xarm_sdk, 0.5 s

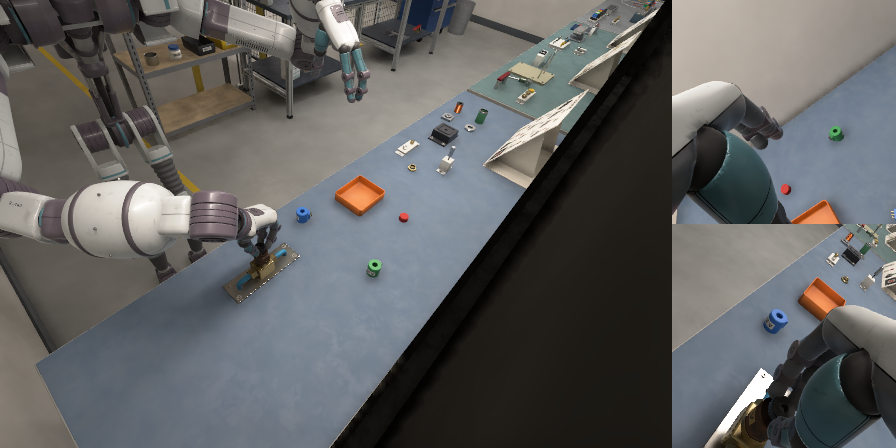R 751 65 124, 1 0 -100, -24 97 0, 16, tips 19 38 153, 34 75 155, 9 75 155. L 649 380 425, 0 0 -100, -100 0 0, 119, tips 21 14 152, 30 -130 154, 6 -130 154. Camera 1213 -183 804, -43 50 -75, 68 73 9
right.set_servo_cartesian([751.0, 65.2, 124.3, 179.9, 0.4, -166.1])
right.set_gripper_position(118)
right.move_thumb(19.3, 38.4, 152.9)
right.move_index(34.0, 75.2, 154.7)
right.move_middle(9.5, 75.2, 154.9)
left.set_servo_cartesian([648.9, 380.2, 424.7, -179.9, 0.1, -90.0])
left.set_gripper_position(850)
left.move_thumb(21.4, 13.5, 151.9)
left.move_index(30.0, -129.6, 153.6)
left.move_middle(5.8, -130.1, 154.5)

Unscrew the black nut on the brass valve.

right.set_servo_cartesian([751.8, 67.0, 125.5, 179.9, -0.1, -104.9])
right.set_gripper_position(10)
right.move_thumb(19.5, 49.3, 149.9)
right.move_index(32.7, 70.0, 153.2)
right.move_middle(9.3, 69.0, 152.8)
left.set_servo_cartesian([649.2, 380.7, 424.3, -179.9, 0.0, -90.0])
